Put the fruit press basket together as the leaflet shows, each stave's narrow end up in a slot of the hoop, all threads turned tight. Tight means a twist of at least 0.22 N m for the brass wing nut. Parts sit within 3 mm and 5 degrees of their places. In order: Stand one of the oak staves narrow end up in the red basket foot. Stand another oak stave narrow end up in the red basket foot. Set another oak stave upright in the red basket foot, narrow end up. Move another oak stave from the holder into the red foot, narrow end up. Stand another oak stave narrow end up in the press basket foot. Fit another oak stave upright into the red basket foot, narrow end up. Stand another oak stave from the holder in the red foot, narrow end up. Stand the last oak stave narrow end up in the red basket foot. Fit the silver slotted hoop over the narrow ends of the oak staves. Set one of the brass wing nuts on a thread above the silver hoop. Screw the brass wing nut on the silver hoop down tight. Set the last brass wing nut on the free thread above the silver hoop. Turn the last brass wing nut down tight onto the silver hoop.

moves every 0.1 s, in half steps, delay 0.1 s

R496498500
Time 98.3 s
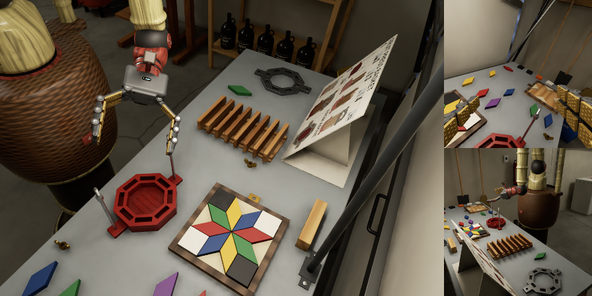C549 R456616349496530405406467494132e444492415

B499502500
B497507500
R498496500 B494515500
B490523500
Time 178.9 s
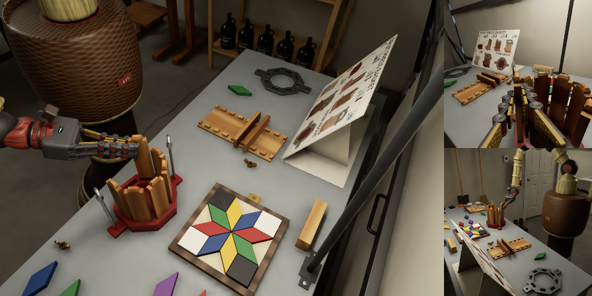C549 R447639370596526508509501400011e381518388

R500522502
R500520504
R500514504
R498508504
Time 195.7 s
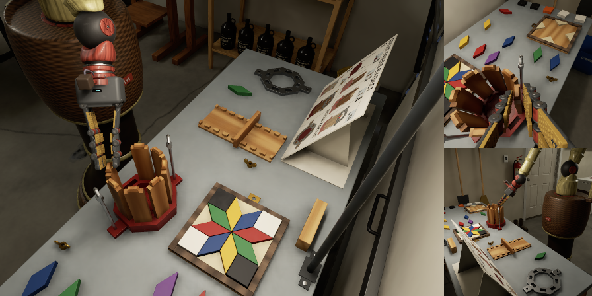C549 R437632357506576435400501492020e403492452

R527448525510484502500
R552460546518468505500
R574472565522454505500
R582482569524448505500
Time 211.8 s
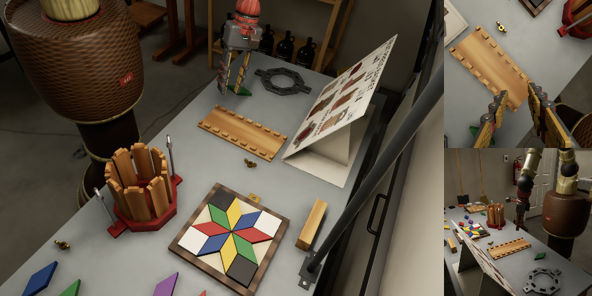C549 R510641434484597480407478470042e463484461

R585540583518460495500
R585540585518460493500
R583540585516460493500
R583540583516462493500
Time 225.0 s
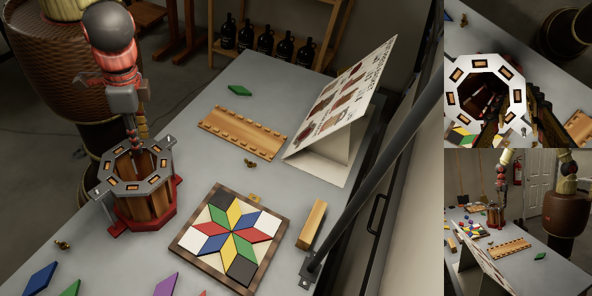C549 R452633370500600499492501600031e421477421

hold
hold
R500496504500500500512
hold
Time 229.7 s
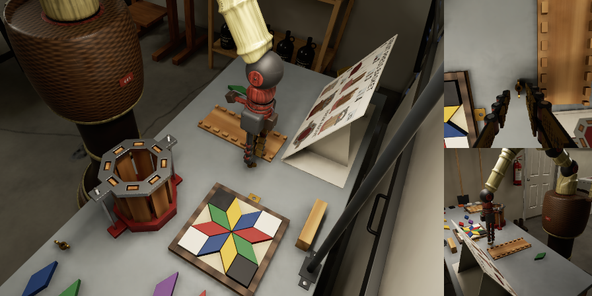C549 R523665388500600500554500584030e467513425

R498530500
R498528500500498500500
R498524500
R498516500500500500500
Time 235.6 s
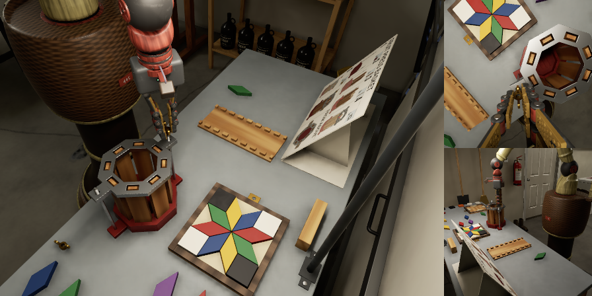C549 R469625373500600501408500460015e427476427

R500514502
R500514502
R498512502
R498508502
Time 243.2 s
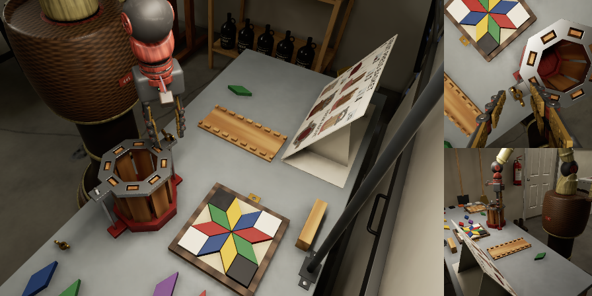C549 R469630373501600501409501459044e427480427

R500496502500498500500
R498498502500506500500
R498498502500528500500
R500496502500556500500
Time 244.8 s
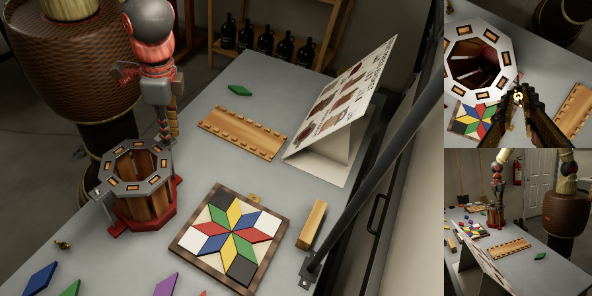C549 R469630373501600501526499597015e427480427

R496498504502610502500
R498496504502610502500
R498496504502608502500
R498498504502608500500
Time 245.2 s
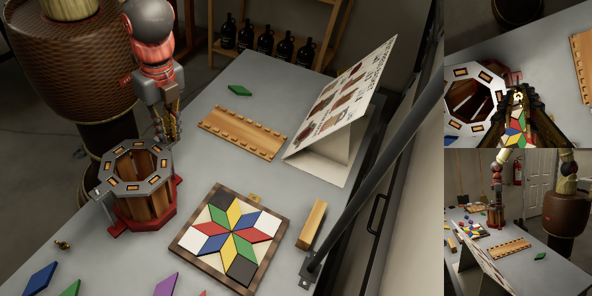C549 R469630373500600501581499559015e427480427

R498498504500608500500
R498498504500608500500
R498498504502608502500
R498498504502608500500
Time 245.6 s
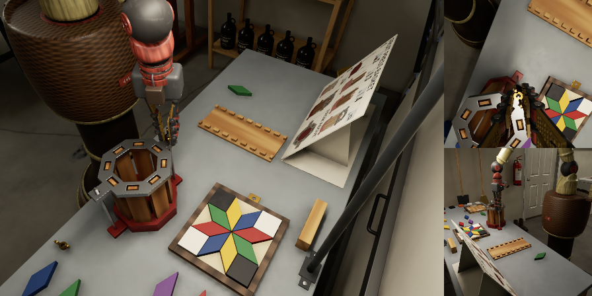C549 R469630373500600501597500476015e427480427

R498498504502608500500
R498498504500608500500
R498498504500608502500
R498498504500608502500
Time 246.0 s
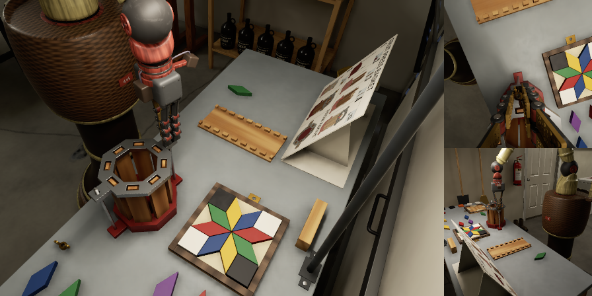C549 R469630373500600501553500415015e427480427

R498498504502608500500
R498498504502608500500
R498498504500608500500
R498498504500606502500
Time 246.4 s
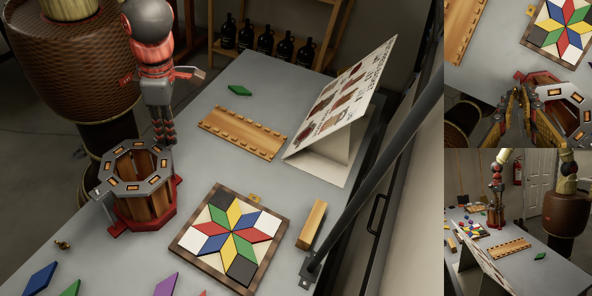C549 R469630373501600501478501402015e427480427

R498496504500594502500
R498496504502576500533
R498496504500544500500
R498496502500516500500
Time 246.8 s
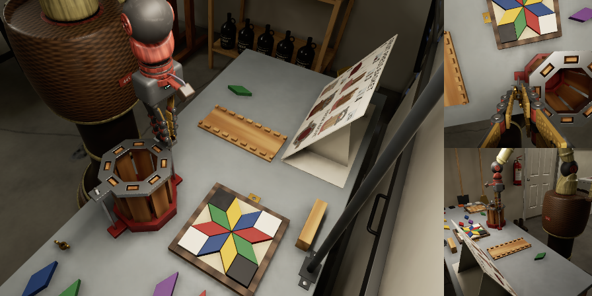C549 R469630373501600501431501427015e427480427

hold
hold
hold
R500496502
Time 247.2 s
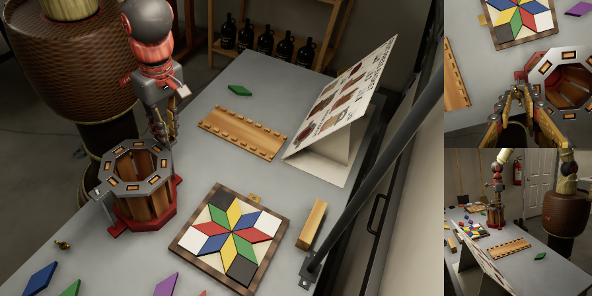C549 R469630373501600501431501428026e427480427

hold
hold
hold
hold
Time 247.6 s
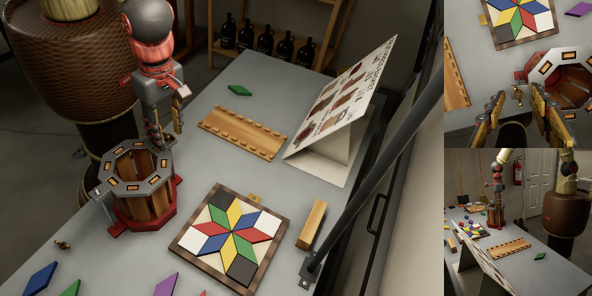C549 R469630373501600501431501428048e427480427

hold
R500496502500472500500
R498496502500442500500
R498498502500416500500
R498498502498402498500
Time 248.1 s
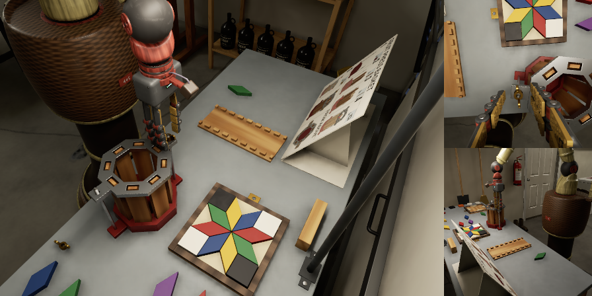C549 R469630373500600501452501412048e427480427

R498496502498394498500
R498496502500392500500
R498496502500392500500
R500498502500392498500
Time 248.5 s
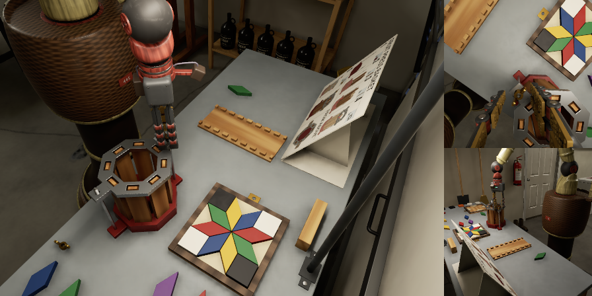C549 R469630373500600501535501406048e427480427

R500496500498392498500
R498496500498392500500
R498496502498392500500
R498498502500392500500
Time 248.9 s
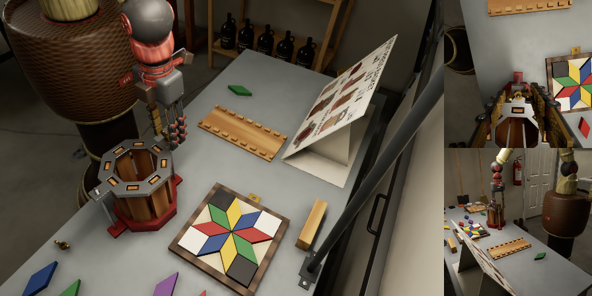C549 R469630373500600501591500458048e427480427

R500498502500392498500
R500496502500392498500
R498496502498394498500
R498496502498394500500
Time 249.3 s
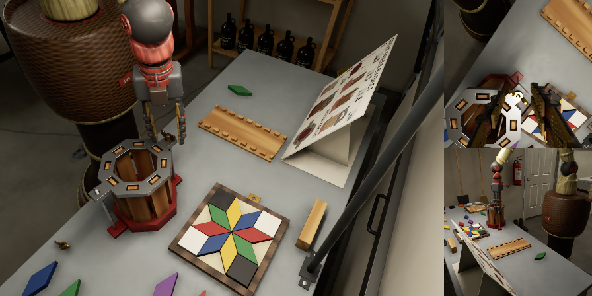C549 R469630373501600501594499533048e427480427

R500498502498392500500
R502496500500392500500
R500498502500392500500
R498496502498392498500
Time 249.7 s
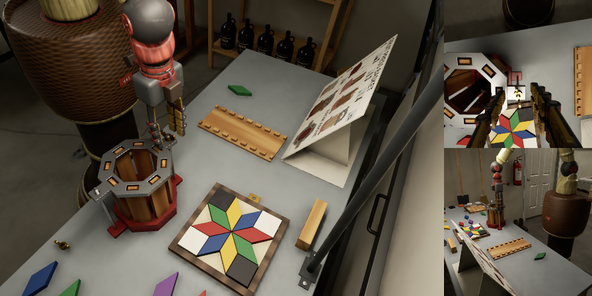C549 R469630373500600501544499590048e427481427

R498496504498392498500
R498496502498392500500
R500496502500392500500
R500498502500392500500
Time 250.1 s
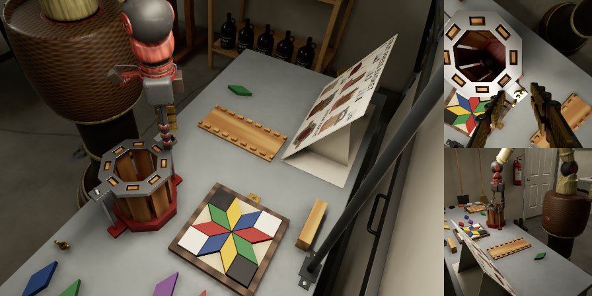C549 R469630373500600501469499595048e427481427

R500498502498392498500
R498498504498392498500
R498494504498392498500
R498496504500392500500
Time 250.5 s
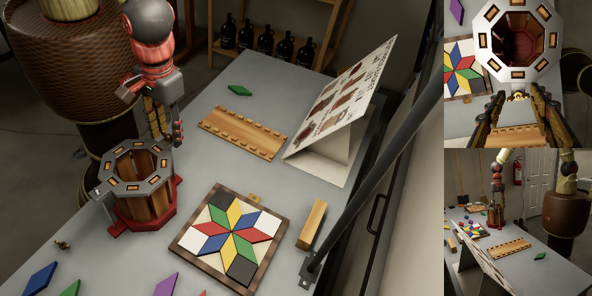C549 R469630373501600501411500546048e427481427

R500496502500392500500
R500498502500396500465
R500496502498408498500
R498496504498426498500
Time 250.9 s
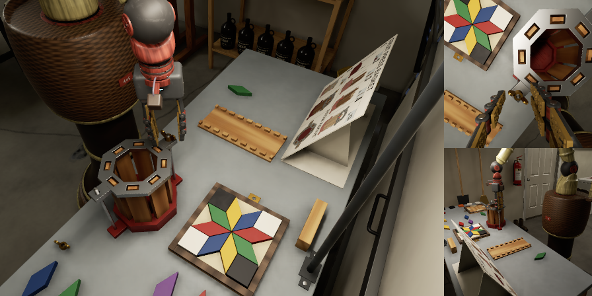C549 R469630373500600501403501474048e427481427

R498496504500456500500
R498498504500484500500
hold
R498496502500506500500
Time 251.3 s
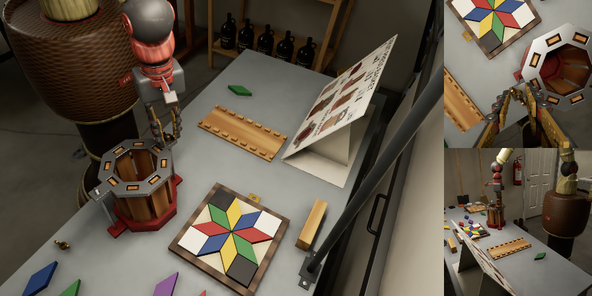C549 R469630373500600501410501456021e427481427

R500494500500528500500
R500496500500556500500
R500496500500584500500
R500496500500600500496
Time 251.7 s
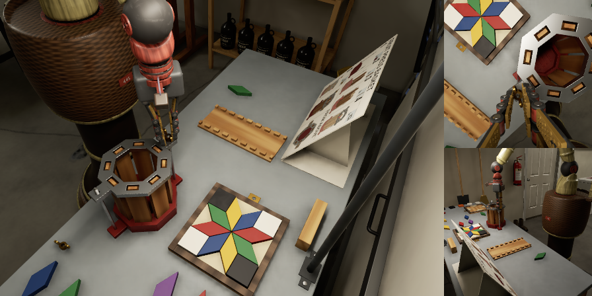C549 R469630373500600501402501481016e427481427

R500496500500608502500
R498496500500608502500
R498496500500608500500
R498496500500608500500
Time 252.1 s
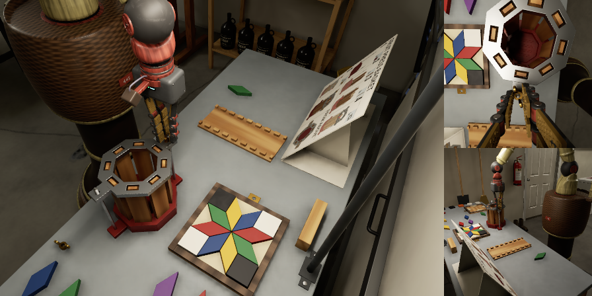C549 R469630373500600501422500562015e427481427

R498496502502608500500
R498496502502608502500
R496496502502608502500
R496496502500608500500
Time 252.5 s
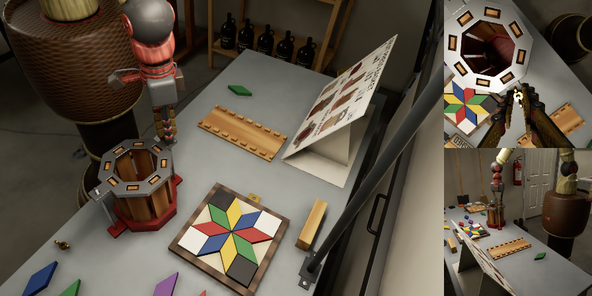C549 R469630373500600501478499598015e427481427

R496496504500610500500
R496496504502610500500
R498496504502608502500
R498496504502608502500
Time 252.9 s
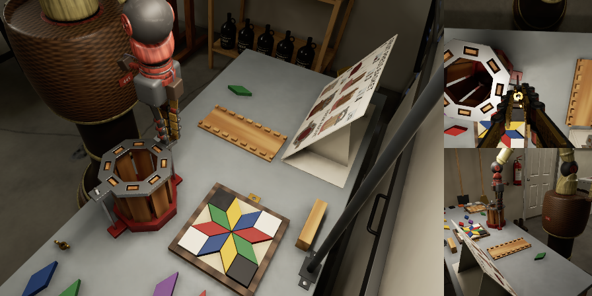C549 R469630373500600501561499579015e427481427

R498496504502608500500
R498496504500608500500
R498496504500608500500
R498496504502608500500
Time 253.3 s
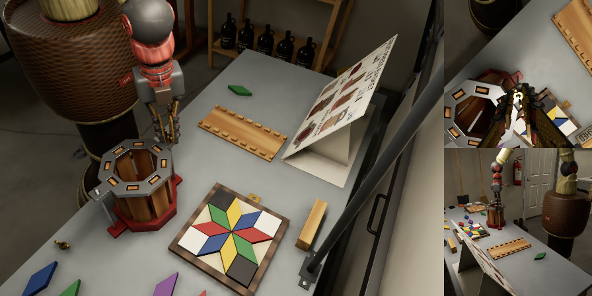C549 R469630373500600501599500514015e427481428

R498496504502608500500
R498496504502608502500
R498496504500608502500
R498496504500608500500
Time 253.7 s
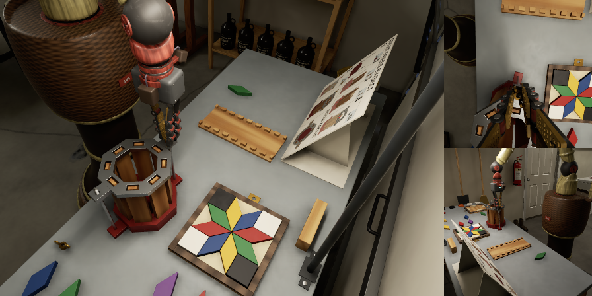C549 R469630373500600501586501449015e427481427

R498496504500608500500
R500496504500608500500
R500496504500608502500
R500496504502610500500
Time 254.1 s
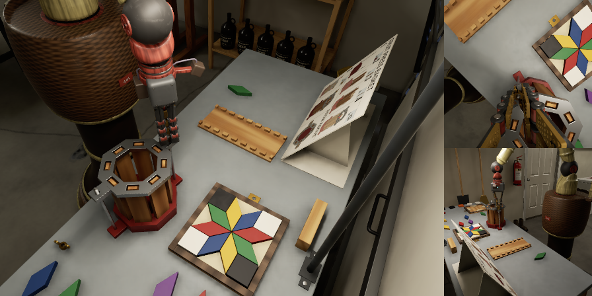C549 R469630373500600501517501401015e427481428

R500496502502610500500
R500496502500606500500
R500496502500592502500
R500496502500574502533
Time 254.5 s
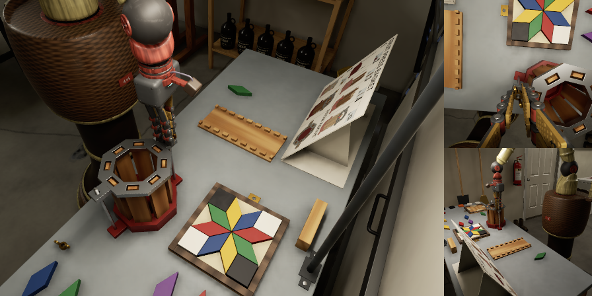C549 R469630373501600501452501412015e426481427

R498496502500544500500
hold
R498496502500502500500
hold
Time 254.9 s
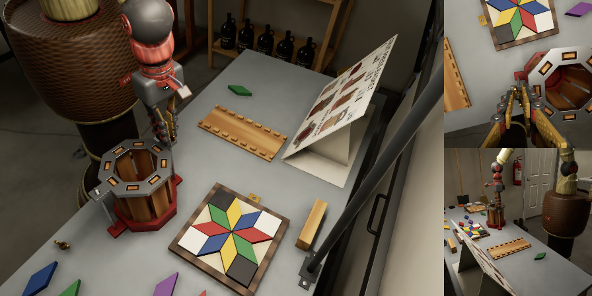C549 R469630373501600501430501428018e426481427

R500496502
hold
hold
hold
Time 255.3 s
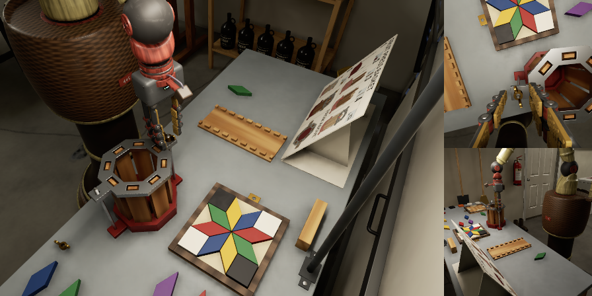C549 R469630373500600501431501428048e427481427

hold
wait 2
R498496502500472500500
R498496502500442500500
R498498504498416498500
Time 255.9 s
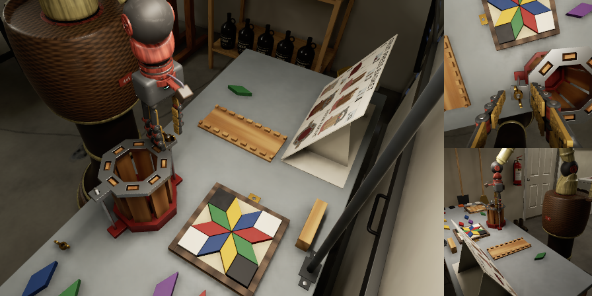C549 R469630373500600501436501423048e427481427

R498498504498402498500
R498496504500394500500
R500496502500392500500
R500498502500392498500
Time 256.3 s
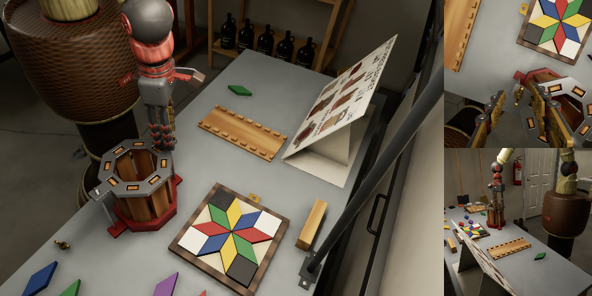C549 R469630374500600501497501400048e426481428

R498496502498392498500
R498496502498392498500
R498496502498392500500
R498498502500392500500
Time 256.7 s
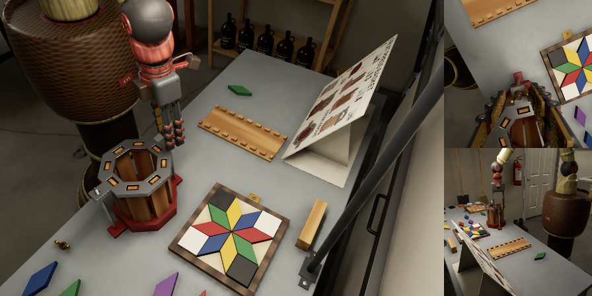C549 R469630373501600501575500434048e426481428

R498498502500392500500
R498498502500392500500
R498496502498392498500
R498496502498392498500
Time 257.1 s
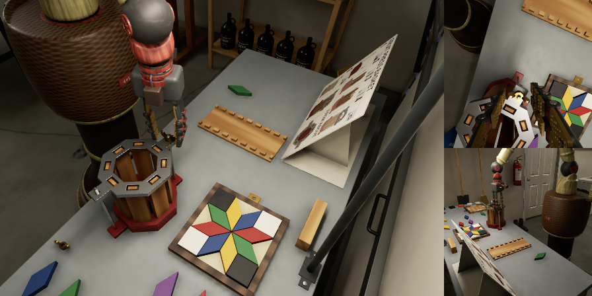C549 R469630373500600501600500505048e426481428

R498496502500392500500
R498496502500392500500
R500498500498392500500
R498498502498394498500
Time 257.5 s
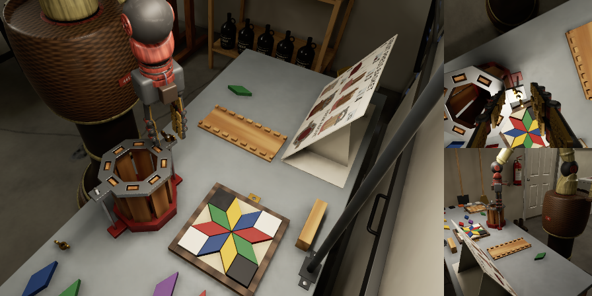C549 R469630373500600501568499574048e426481428

R498496502500392498500
R498496502500392500500
R500498502498392500500
R500498504498392500500
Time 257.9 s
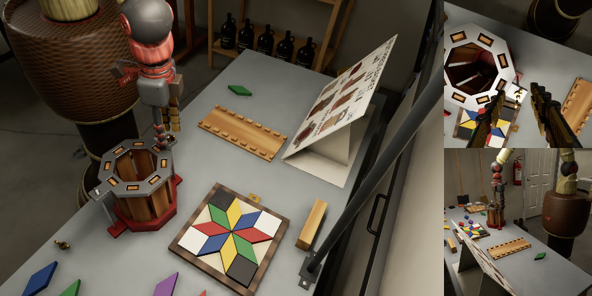C549 R469630373500600501497499600048e426482428

R500496502498392498500
R500496502500392498500
R498496502500392500500
R498496502498392500500
